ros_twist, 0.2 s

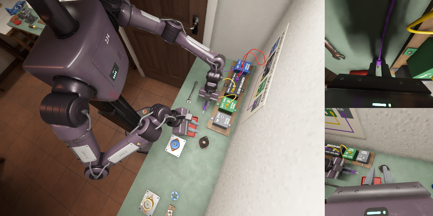R 464 -158 1086, 66 0 -75, 0 -100 0, 23. L 520 37 877, -11 -51 -85, 96 -29 5, 13. Base. Camera 442 -338 1759, -20 36 -91, 98 14 -16

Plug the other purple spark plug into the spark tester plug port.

right_twist: {linear: {x: 0.000, y: 0.000, z: 0.000}, angular: {x: 0.00, y: 0.00, z: 0.00}}
right_gripper: {position: 0.023}
left_twist: {linear: {x: -0.002, y: 0.000, z: 0.018}, angular: {x: 0.00, y: 0.00, z: 0.00}}
left_gripper: {position: 0.000}
cmd_vel: {linear: {x: 0.000, y: 0.000}, angular: {z: 0.00}}
